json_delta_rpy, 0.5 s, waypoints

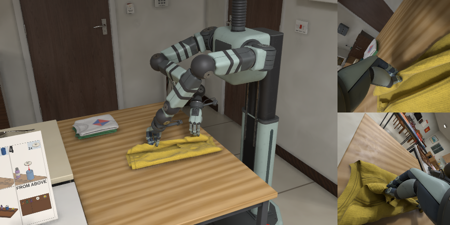R 293 67 72, 0 1 -100, 59 81 0, 0, tips 13 31 105, 18 42 105, 4 41 106, -11 38 102. L 486 19 41, 1 0 -100, -19 98 0, 0, tips 13 -30 105, 18 -43 106, 5 -43 106, -11 -39 102. Base. Camera 964 1368 832, -34 -85 -41, -92 39 -3

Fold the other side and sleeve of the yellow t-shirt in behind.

{"right": {"position": {"x": -0.2, "y": -41.8, "z": 33.2}, "rotation": {"roll": -0.2, "pitch": -0.1, "yaw": 0.0}, "thumb": {"thumb_x": 4.3, "thumb_y": 37.3, "thumb_z": -21.4}, "index": {"index_x": -3.0, "index_y": -22.6, "index_z": -12.8}, "middle": {"middle_x": 0.1, "middle_y": -11.4, "middle_z": -6.6}, "ring": {"ring_x": 0.0, "ring_y": -0.1, "ring_z": 0.0}}, "left": {"position": {"x": -1.3, "y": -19.7, "z": 13.5}, "rotation": {"roll": 0.1, "pitch": 0.7, "yaw": 0.5}, "thumb": {"thumb_x": 5.1, "thumb_y": -37.8, "thumb_z": -21.8}, "index": {"index_x": -2.0, "index_y": 23.1, "index_z": -11.8}, "middle": {"middle_x": -0.4, "middle_y": 12.1, "middle_z": -7.0}, "ring": {"ring_x": 0.2, "ring_y": 0.7, "ring_z": -0.4}}, "base": {"forward": 0.0, "left": -0.8, "turn_left": 0.0}}
